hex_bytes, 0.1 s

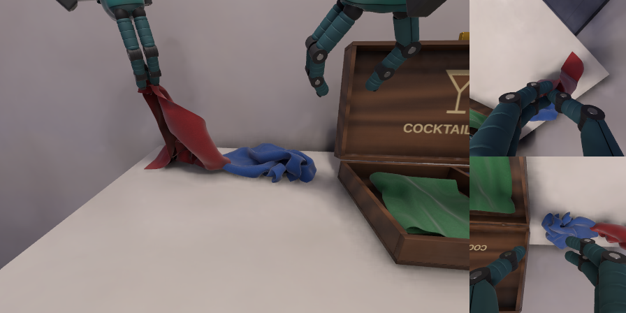R 151 18 324, -1 88 48, -100 0 -2, 55, tips 0 -40 145, 12 32 147, -12 32 147. L -148 18 402, 16 98 10, -52 0 85, 0, tips 0 7 146, 12 -1 147, -12 -2 146. Base. Head 6 22. Camera 214, 0 37 93, 100 0 0

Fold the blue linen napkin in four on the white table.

81B85D7B67CB7C679AAE58008367FD8008008008008008007D77D873B7F47C77A6FF0800800800800800800800800800800800800800800
